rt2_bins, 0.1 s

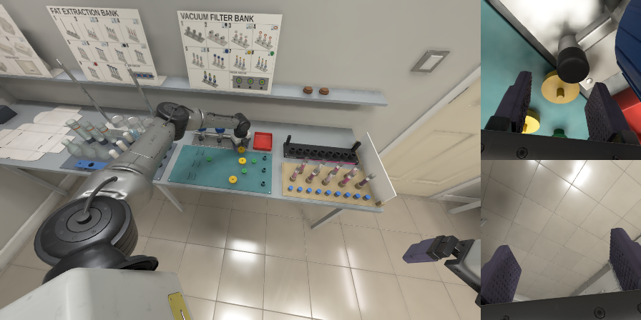R 464 -138 1199, 0 0 -100, 0 -100 0, 94. L 537 542 823, 0 0 -100, 100 -5 0, 58. Head 55 54. Camera 201 60 1514, 33 48 -81, 82 -57 0

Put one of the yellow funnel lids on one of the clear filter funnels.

0 128 128 128 128 128 128 0 128 128 125 128 128 128 112 128 128
